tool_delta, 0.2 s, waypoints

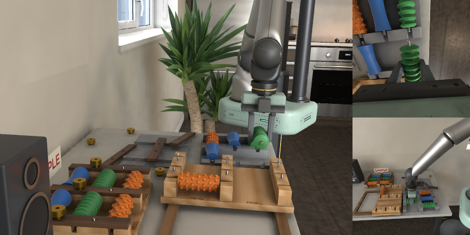R 233 321 1022, -1 100 0, 99 0 -12, 38. Base. Camera 409, 0 26 97, 100 -2 0

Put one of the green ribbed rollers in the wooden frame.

R477481471500500524462 B500500500
